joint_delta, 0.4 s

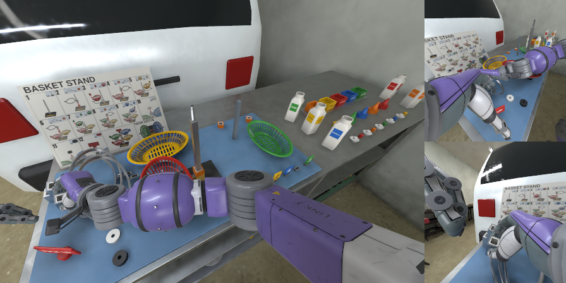R joints 83 -8 -88 77 -7 -36 105, 465 343 860, 6 72 -69, 87 30 39, 24, tips 15 27 124, 24 67 125, 7 66 125, -10 40 66. L joints 83 116 -75 124 142 -41 -31, 314 331 948, -17 -47 -87, -94 35 0, 96, tips 15 12 123, 21 -106 124, 4 -106 125, -13 -107 122. Torso joints 389. Base. Head -11 44. Camera 180 -16 1273, 71 -14 -69, -19 -98 0

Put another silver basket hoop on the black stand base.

R506501502509511491495483t502525492i499489497m499488496r500500495 B500500500
